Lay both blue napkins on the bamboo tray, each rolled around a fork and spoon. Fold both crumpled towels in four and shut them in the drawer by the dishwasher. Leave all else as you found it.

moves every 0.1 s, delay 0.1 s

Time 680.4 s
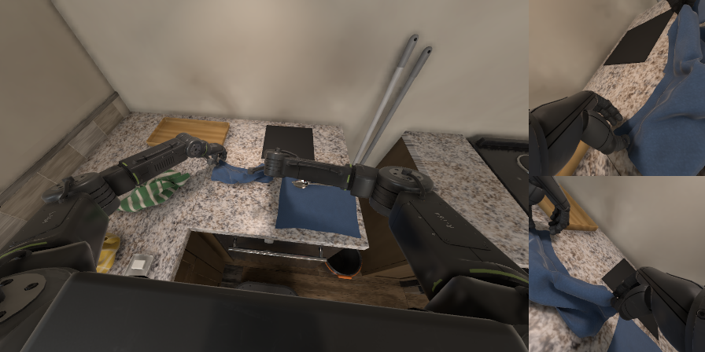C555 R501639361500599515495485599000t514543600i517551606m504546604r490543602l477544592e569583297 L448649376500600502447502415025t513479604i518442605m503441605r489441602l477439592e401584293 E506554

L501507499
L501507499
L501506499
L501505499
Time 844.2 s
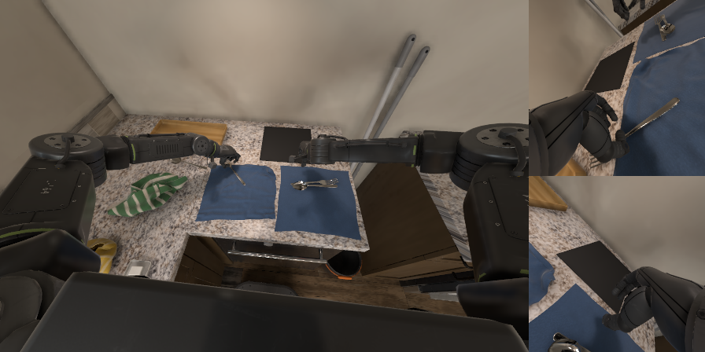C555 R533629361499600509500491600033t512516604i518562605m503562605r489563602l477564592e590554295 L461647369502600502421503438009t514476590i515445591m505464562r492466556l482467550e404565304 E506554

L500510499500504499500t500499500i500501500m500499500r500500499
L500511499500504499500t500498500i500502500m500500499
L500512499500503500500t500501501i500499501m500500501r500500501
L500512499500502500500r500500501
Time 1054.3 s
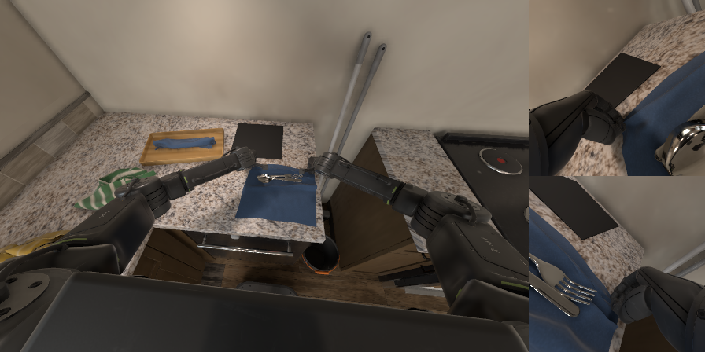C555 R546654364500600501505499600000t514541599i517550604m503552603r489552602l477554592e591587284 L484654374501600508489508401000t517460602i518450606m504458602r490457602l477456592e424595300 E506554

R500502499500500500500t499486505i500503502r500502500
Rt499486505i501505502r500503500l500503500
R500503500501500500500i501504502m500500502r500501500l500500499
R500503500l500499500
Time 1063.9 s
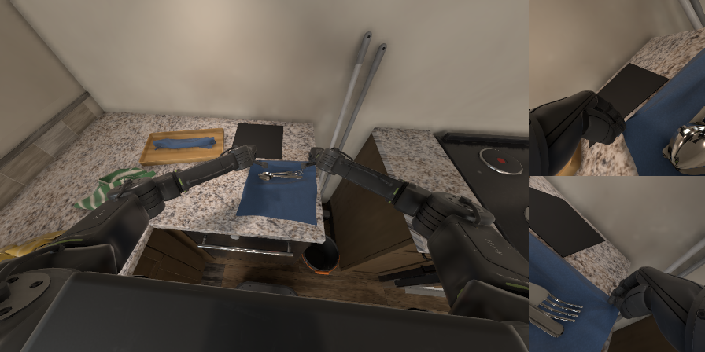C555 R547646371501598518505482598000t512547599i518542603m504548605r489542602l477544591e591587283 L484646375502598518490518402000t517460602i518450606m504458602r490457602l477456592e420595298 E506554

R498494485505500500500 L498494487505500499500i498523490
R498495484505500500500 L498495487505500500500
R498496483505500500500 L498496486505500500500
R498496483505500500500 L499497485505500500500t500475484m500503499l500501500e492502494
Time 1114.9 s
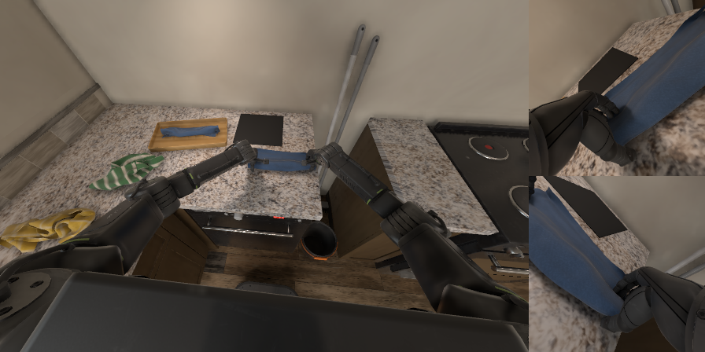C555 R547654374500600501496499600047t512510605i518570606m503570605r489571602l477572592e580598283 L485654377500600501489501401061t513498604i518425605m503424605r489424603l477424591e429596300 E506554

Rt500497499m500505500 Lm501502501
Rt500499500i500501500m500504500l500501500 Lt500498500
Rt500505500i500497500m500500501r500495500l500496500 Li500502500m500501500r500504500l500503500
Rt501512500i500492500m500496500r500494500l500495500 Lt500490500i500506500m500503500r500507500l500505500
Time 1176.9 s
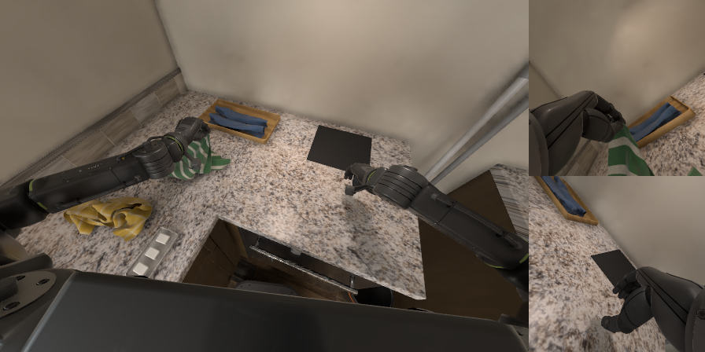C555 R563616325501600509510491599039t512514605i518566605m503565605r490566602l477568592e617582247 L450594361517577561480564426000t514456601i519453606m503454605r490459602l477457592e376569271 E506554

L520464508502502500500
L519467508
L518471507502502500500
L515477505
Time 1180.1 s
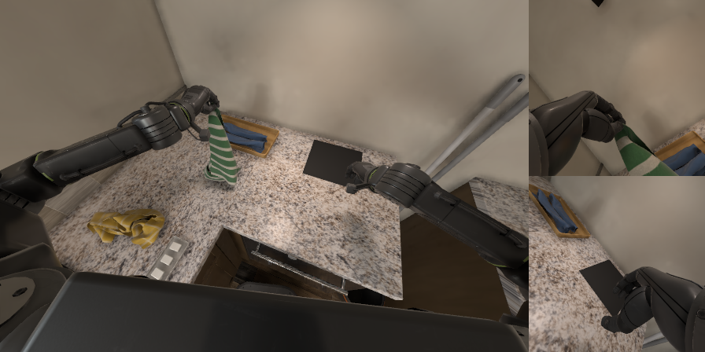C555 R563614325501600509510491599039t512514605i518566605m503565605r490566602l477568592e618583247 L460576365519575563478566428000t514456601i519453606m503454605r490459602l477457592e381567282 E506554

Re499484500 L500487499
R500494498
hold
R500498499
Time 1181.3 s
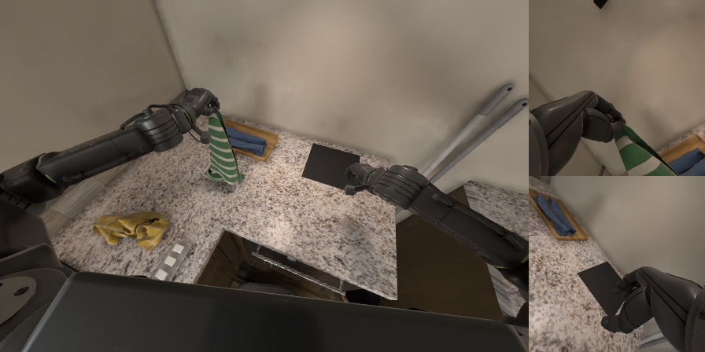C555 R563616325501600509510491599039t512514605i518566605m503565605r490566602l477568592e618582247 L460577365519575563478566428000t514456601i519453606m503454605r490459602l477457592e382567281 E506554

hold
hold
L505496498
L511492498501500499500
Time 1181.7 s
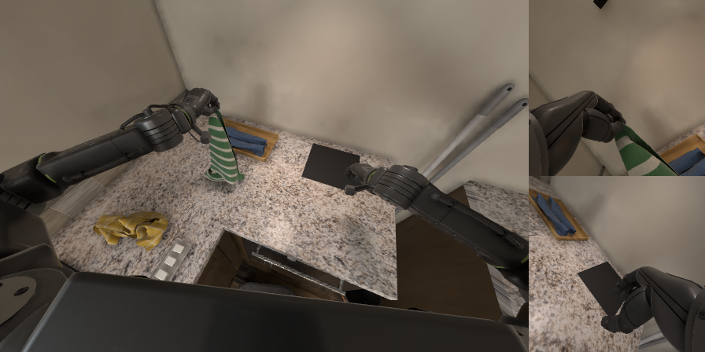C555 R563616325501600509510491599039t512514605i518566605m503565605r490566602l477568592e618582247 L460577365519575563478566428000t514456601i519453606m503454605r490459602l477457592e382567281 E506554

L520486497502500499500
L527482497503500499500
L532479496503500499500
L534479497503500499500
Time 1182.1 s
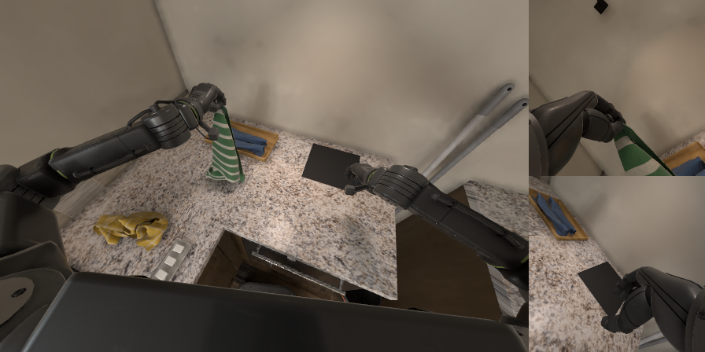C555 R563616325501600509510491599039t512514605i518566605m503565605r490566602l477568592e618582247 L467573365520574564478568430000t514456601i519453606m503454605r490459602l477457592e385568285 E506554

L534478497503500499500
L533478497503501499500
L533478496503500499500e526499525
L532478496503500499500
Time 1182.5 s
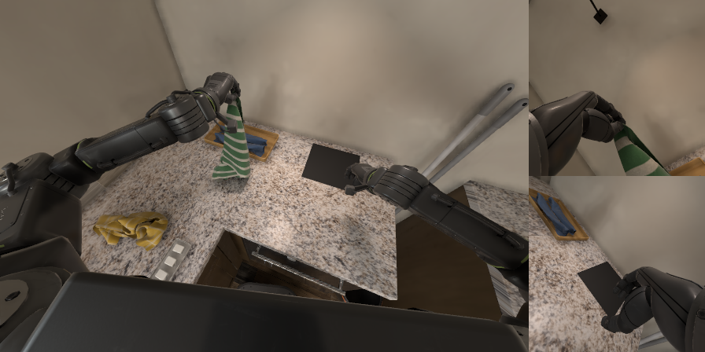C555 R563616325501600509510491599039t512514605i518566605m503565605r490566602l477568592e617582247 L478566365521572567479570432000t514456601i519453606m503454605r490459602l477457592e393570294 E506554

L533478496503500499500
L533478496503500499500
L533479496503500499500
L532479497504500499500
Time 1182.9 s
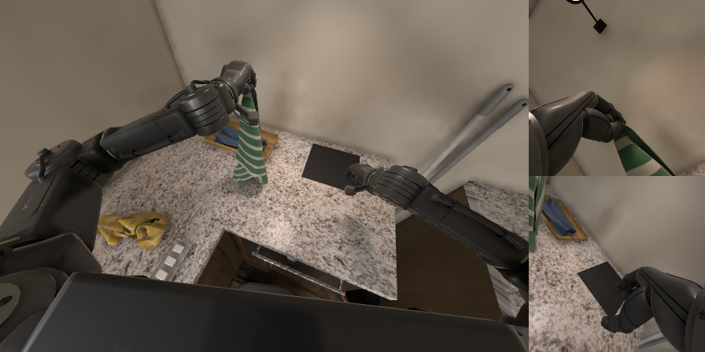C555 R563616324501600509510491599039t512514605i518566605m503565605r490566602l477568592e617582247 L489559364521569569480572434000t514456601i519453606m503454605r490459602l477457592e402569302 E506554

L530480497e529494518
L527482497503501499500e525493515
L521485497502500499500e521493512
L515489497502500499500
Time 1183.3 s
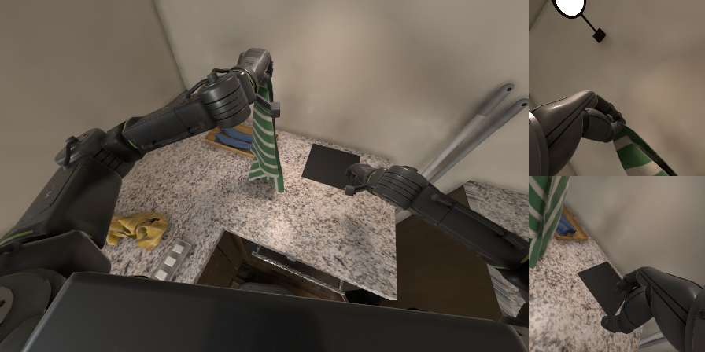C555 R563616324501600509510491599039t512514605i518566605m503565605r490566602l477568592e617582247 L499553363522567571480574436000t514456601i519453605m503454605r490459602l477457592e412568308 E506554

hold
L503496498
hold
hold
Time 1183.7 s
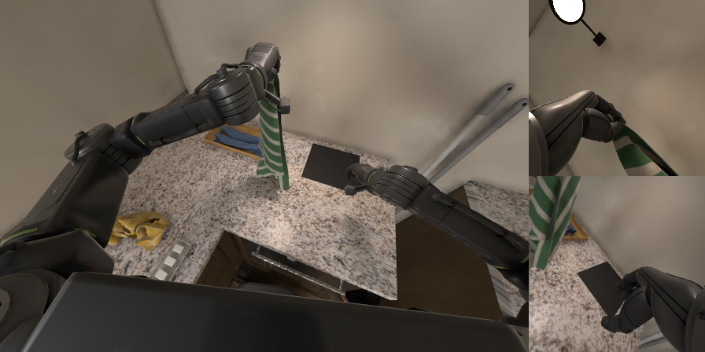C555 R563616324501600509510491599039t512514605i518566605m503565605r490566602l477568592e617582247 L502551363523566572480575437000t514456601i519453605m503454605r490459602l477457592e416566310 E506554

hold
hold
hold
L498500498
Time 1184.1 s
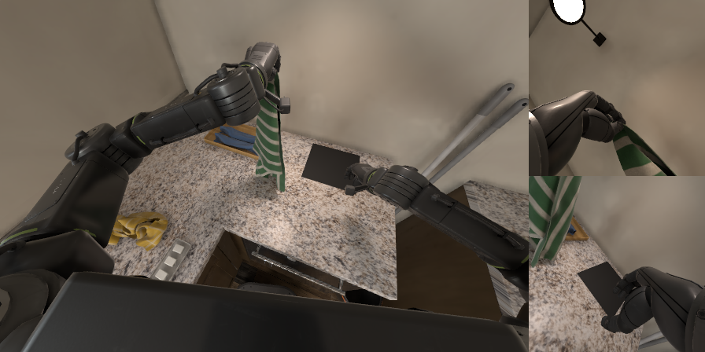C555 R563616324501600509510491599039t512514605i518566605m503565605r490566602l477568592e617582247 L502550363523566572480575437000t514456601i519453605m503454605r490459602l477457592e417566311 E506554

hold
hold
hold
hold
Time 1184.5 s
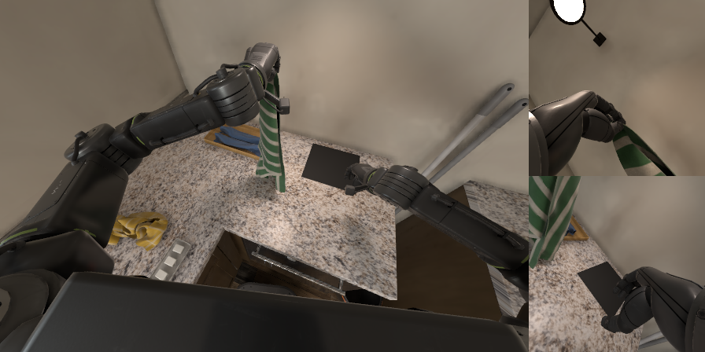C555 R563616324501600509510491599039t512514605i518566605m503565605r490566602l477568592e617582247 L502551363523566572480575437000t514456601i519453605m503454605r490459602l477457592e416566310 E506554

hold
hold
hold
hold
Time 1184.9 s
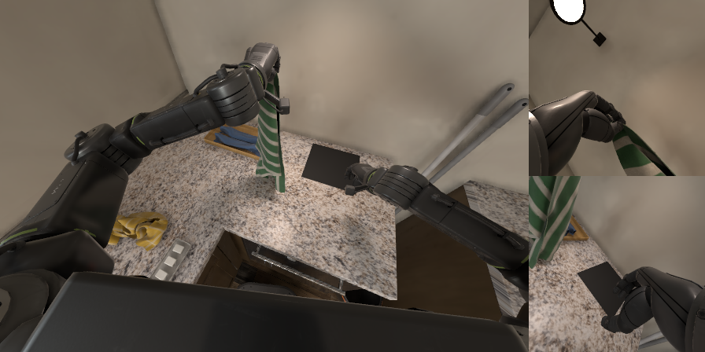C555 R563616324501600509510491599039t512514605i518566605m503565605r490566602l477568592e617582247 L502551363523566572480575437000t514456601i519453605m503454605r490459602l477457592e416566310 E506554

hold
hold
hold
hold
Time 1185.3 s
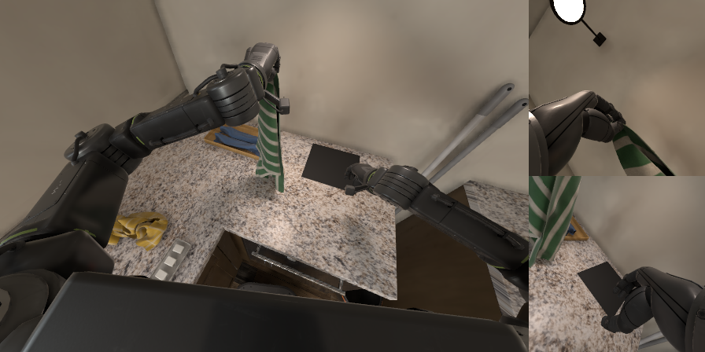C555 R563616324501600509510491599039t512514605i518566605m503565605r490566602l477568592e617582247 L502551363523566572480575437000t514456601i519453605m503454605r490459602l477457592e416566310 E506554

hold
hold
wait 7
R496504500501501503500i500499500m500499500r500499500l500499500
R492509502501502506500t500501500i500498500m500498500r500498500
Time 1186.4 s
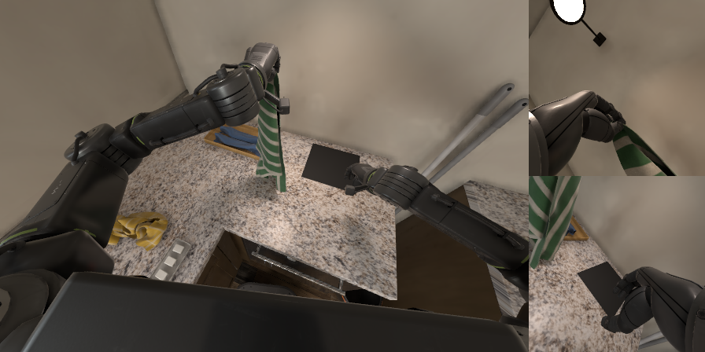C555 R563616324501600509510491599039t512514605i518566605m503565605r490566602l477568592e617582247 L502551363523566572480575437000t514456601i519453605m503454605r490459602l477457592e416566310 E506554

R487517505501503511500t501506500l500498500
R483522506501504515500t500502500i500498500m500498500l500499500
R480525507502504518500t500505500i500497500r500499500l500498500
R479526507502505519500t500499500i500498500m500499500r500498500
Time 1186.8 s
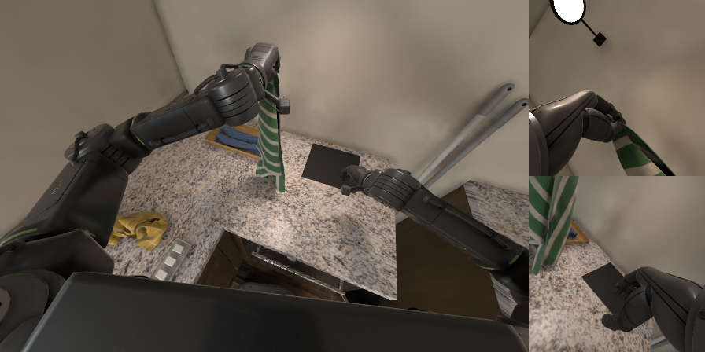C555 R559620326491599510514491599034t513517605i518564605m503563605r490564602l476566592e616585246 L502551363523566572480575437000t514456601i519453605m503454605r490459602l477457592e416566310 E506554

R479526508503505518500t500499500m500499500
R479526508503505518500t500499500m500499500l500499500
R479525508504505518500
R478525507505506517500
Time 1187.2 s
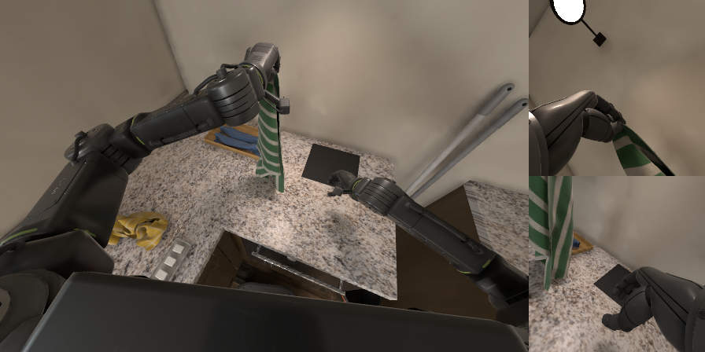C555 R552629329471595514521492597033t513516605i518562605m503562605r490563602l476565592e612592244 L502551363523566572480575437000t514456601i519453605m503454605r490459602l477457592e416566310 E506554

R478524507505506517500
R478524507506507517500
R478523507506507517500
R478523507506507516500
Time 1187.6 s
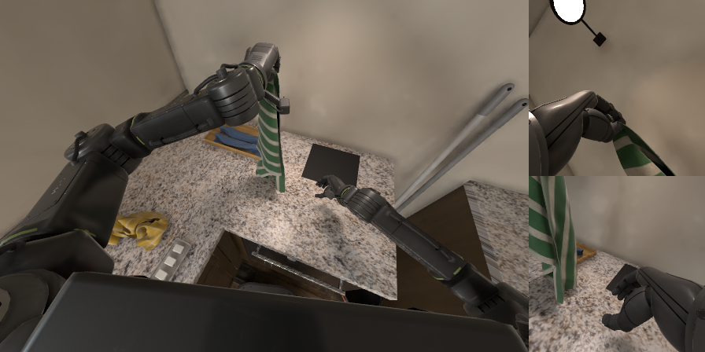C555 R544637332454586521529492595033t513517605i518562605m503562605r490563602l476564592e606601242 L502551363523566572480575437000t514456601i519453605m503454605r490459602l477457592e416566310 E506554

R478522507506507516500
R478522507506507516500
R477521506507507517500
R477521506506508516500
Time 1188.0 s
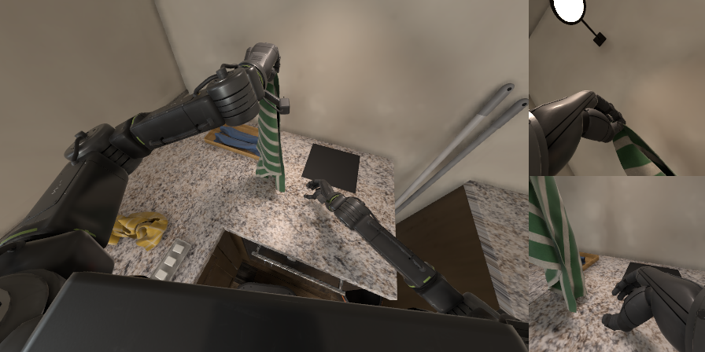C555 R537645336440574531538492592033t513517605i518562605m503562605r490563602l476564592e596611238 L502551363523566572480575437000t514456601i519453605m503454605r490459602l477457592e416566310 E506554

R478519505506507515500
R481517504505507513500
R485513502504505510500
R489509501503504508500
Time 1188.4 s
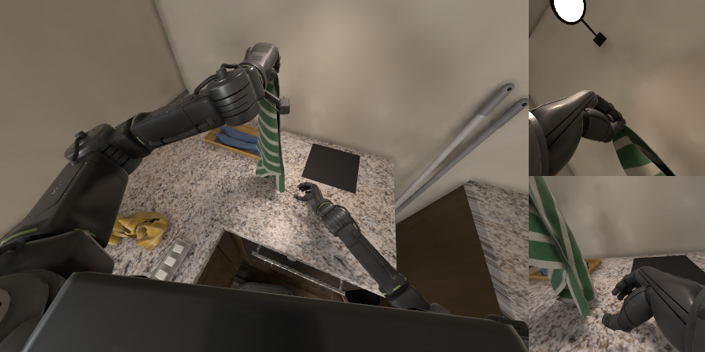C555 R529651338431560540546494589033t513517605i518562605m503562605r490563602l476564592e583619233 L502551363523566572480575437000t514456601i519453605m503454605r490459602l477457592e416566310 E506554

R493504501
hold
hold
R500500499
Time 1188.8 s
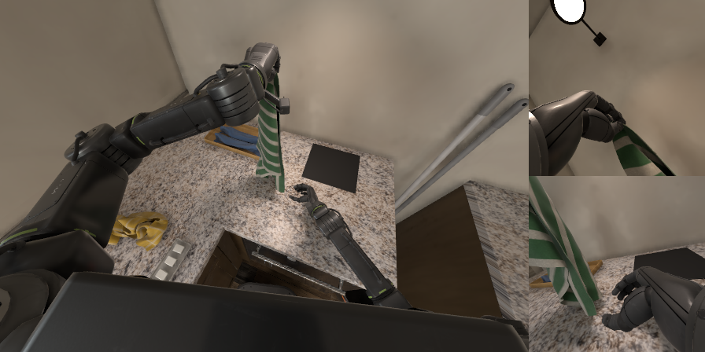C555 R526653339428554544549495587033t513517605i518562605m503562605r490563602l476564592e577622232 L502551363523566572480575437000t514456601i519453605m503454605r490459602l477457592e417566310 E506554

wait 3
R497500501
R493500503e495502506
R488501506e490503509
R483502508e486504511
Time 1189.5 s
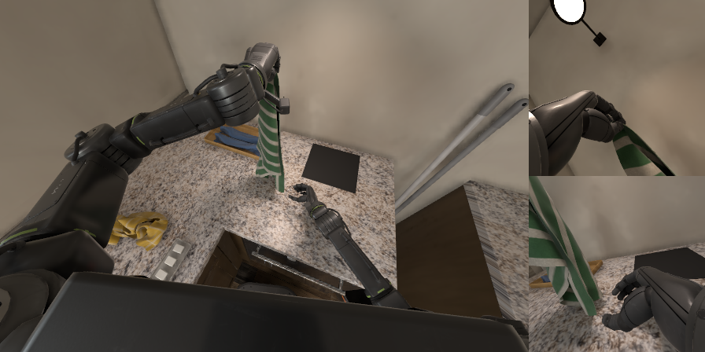C555 R525654340428554544550495587033t513517605i518562605m503562605r490563602l476564592e576622232 L502551363523566572480575437000t514456601i519453605m503454605r490459602l477457592e416566311 E506554

R481502510e483505512
R481502510e482505513
R482502509500501500500e483504511
R484501508e485503510
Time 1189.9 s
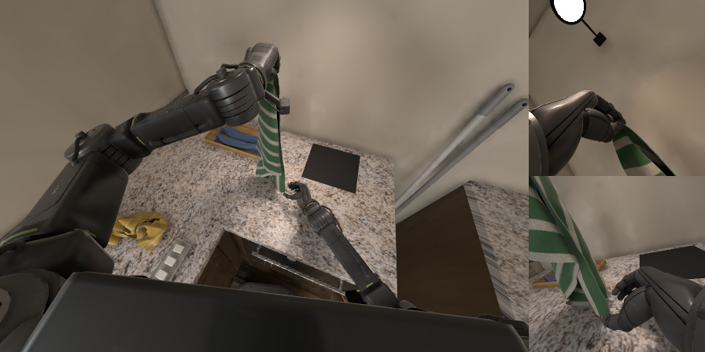C555 R520654343428554544550495587033t513517605i518562605m503562605r490563602l476564592e571624236 L502551363523566572480575437000t514456601i519453605m503454605r490459602l477457592e417566310 E506554

R487501506
R491501504
hold
hold
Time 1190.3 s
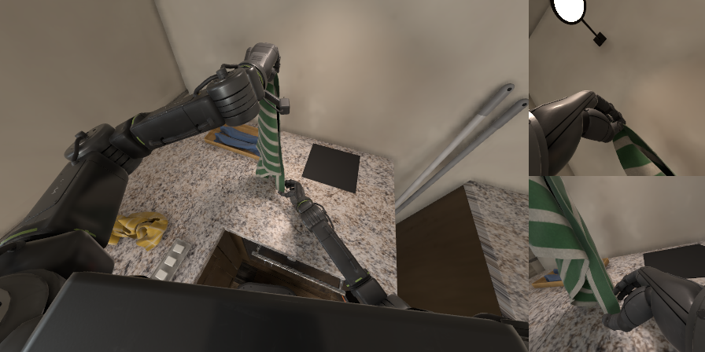C555 R515655345429554545550495586033t513517605i518562605m503562605r490563602l476564592e567625238 L502551363523566572480575437000t514456601i519453605m503454605r490459602l477457592e417566310 E506554

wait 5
R501500499
hold
hold
R500499499
hold
hold
R498497498t500503500i500499500m500499500r500498500l501498500
R497495497501499500500t501510498i500495499m500497499r500496500l501496500
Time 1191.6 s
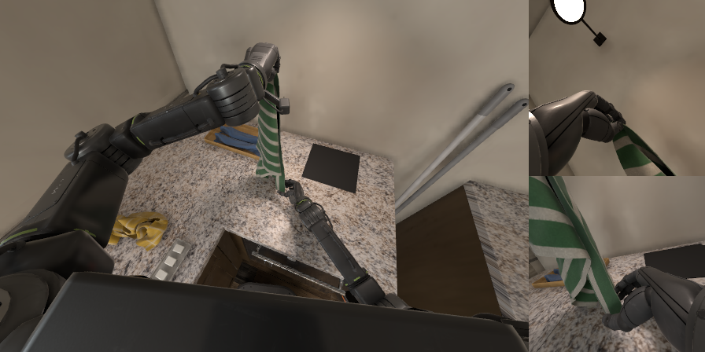C555 R515655346429554545550495586033t513517605i518562605m503562605r490563602l476564592e567625239 L502551363523566572480575437000t514456601i519453605m503454605r490459602l477457592e417566310 E506554

R495494497t500502500i500498500m500498500
R496495497t501513497i500493499m500496499
R497496498t499498501i500500501m500499501
Rt500507499i500496500m500498500
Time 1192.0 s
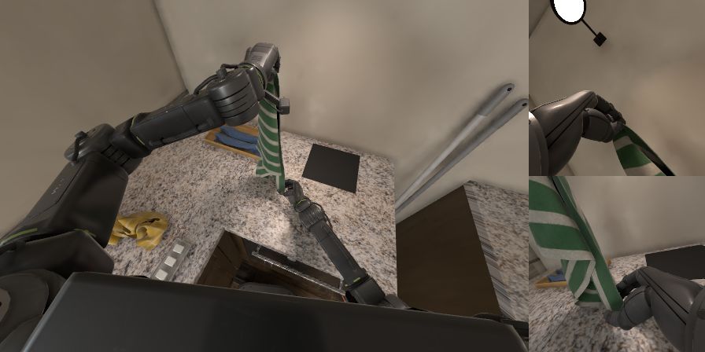C555 R514654345428554544550495587023t513523604i517558605m503559605r490559602l477560592e566625238 L502551363523566572480575437000t514456601i519453605m503454605r490459602l477457592e417566310 E506554

Rt499494501i500502500
Rt500498501i500499500m500497500r500498500l500498500
Rt500501500i500498500m500499500r500497500l500497500
R500500498t500500501i500499500m500498500r500499500l500499500
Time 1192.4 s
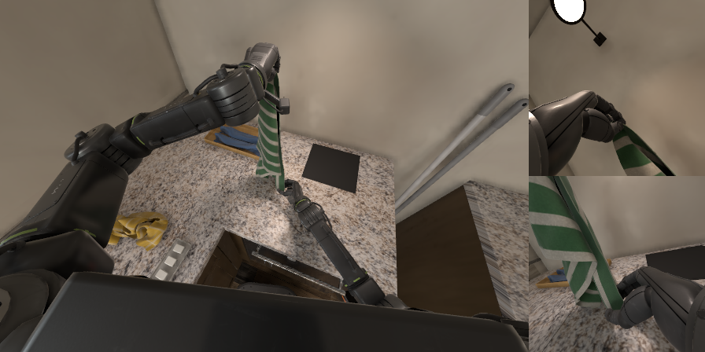C555 R513653345428554544550495587021t513524604i518557605m503557605r490558602l477560592e566625238 L502551363523566572480575437000t514456601i519453605m503454605r490459602l477457592e417566310 E506554

Rt500504499i500499500r500496500l500496500
Rt501515495i500493498m500495499
Rt500502499i500499500m500499500
Rt501510497i500495499m500497499
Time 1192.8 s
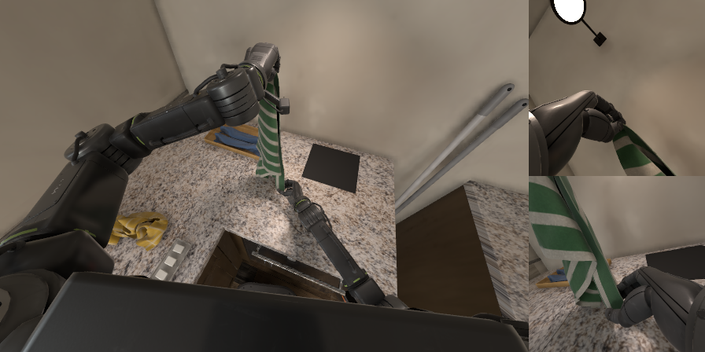C555 R513654345428554544550495587013t513528603i517554605m503555605r490554602l477556592e566625238 L502551363523566572480575437000t514456601i519453605m503454605r490459602l477457592e417566310 E506554

Rt499492503i500502502m500500501
Rt500501500i500499500m500499500r500498500l500498500
Rt499494503i500501501r500499500
Rt500503499i500496499m500498499r500496500l500496500
